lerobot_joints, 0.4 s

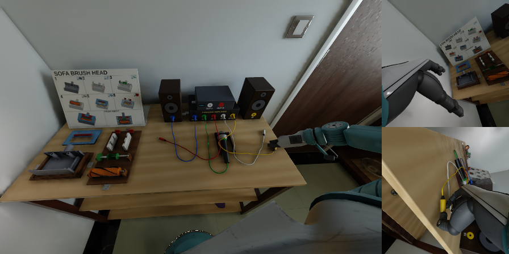R joints 98 104 -128 88 156 -40 -144, 336 -558 4, 45 -17 -88, 35 94 0, 5, tips 18 33 105, 18 62 106, 6 44 68. L joints 101 73 -38 114 88 -109 36, 418 379 418, 0 0 -100, -100 0 0, 96, tips 15 12 123, 21 -106 124, 4 -106 125. Torso joints 258. Base. Head -23 47. Camera 161 -31 532, 63 -27 -73, -39 -92 0
{"right_j1.pos": 98.0, "right_j2.pos": 104.2, "right_j3.pos": -128.1, "right_j4.pos": 88.2, "right_j5.pos": 156.5, "right_j6.pos": -39.6, "right_j7.pos": -144.5, "right_grip.pos": 5, "right_thumb_x.pos": 17.7, "right_thumb_y.pos": 32.9, "right_thumb_z.pos": 104.8, "right_index_x.pos": 18.2, "right_index_y.pos": 61.6, "right_index_z.pos": 105.7, "right_middle_x.pos": 6.3, "right_middle_y.pos": 43.6, "right_middle_z.pos": 68.1, "left_j1.pos": 100.9, "left_j2.pos": 73.1, "left_j3.pos": -38.2, "left_j4.pos": 113.6, "left_j5.pos": 87.5, "left_j6.pos": -109.4, "left_j7.pos": 35.5, "left_grip.pos": 100, "left_thumb_x.pos": 15.2, "left_thumb_y.pos": 12.0, "left_thumb_z.pos": 123.1, "left_index_x.pos": 21.2, "left_index_y.pos": -105.6, "left_index_z.pos": 124.2, "left_middle_x.pos": 4.1, "left_middle_y.pos": -106.2, "left_middle_z.pos": 125.3, "t1.pos": 258.1, "forward.pos": 0.0, "left.pos": 0.0, "turn_left.pos": 0.0, "pan.pos": -23.2, "tilt.pos": 47.0}

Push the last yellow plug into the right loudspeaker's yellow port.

{"right_j1.pos": 97.7, "right_j2.pos": 104.5, "right_j3.pos": -127.4, "right_j4.pos": 88.5, "right_j5.pos": 155.9, "right_j6.pos": -39.7, "right_j7.pos": -143.9, "right_grip.pos": 8, "right_thumb_x.pos": 17.7, "right_thumb_y.pos": 30.1, "right_thumb_z.pos": 105.4, "right_index_x.pos": 18.0, "right_index_y.pos": 63.7, "right_index_z.pos": 106.7, "right_middle_x.pos": 6.3, "right_middle_y.pos": 43.6, "right_middle_z.pos": 67.0, "left_j1.pos": 100.9, "left_j2.pos": 73.1, "left_j3.pos": -38.2, "left_j4.pos": 113.6, "left_j5.pos": 87.5, "left_j6.pos": -109.4, "left_j7.pos": 35.5, "left_grip.pos": 100, "left_thumb_x.pos": 15.2, "left_thumb_y.pos": 12.0, "left_thumb_z.pos": 123.1, "left_index_x.pos": 21.2, "left_index_y.pos": -105.6, "left_index_z.pos": 124.2, "left_middle_x.pos": 4.1, "left_middle_y.pos": -106.2, "left_middle_z.pos": 125.3, "t1.pos": 258.1, "forward.pos": 0.0, "left.pos": -0.1, "turn_left.pos": 0.0, "pan.pos": -23.0, "tilt.pos": 47.0}
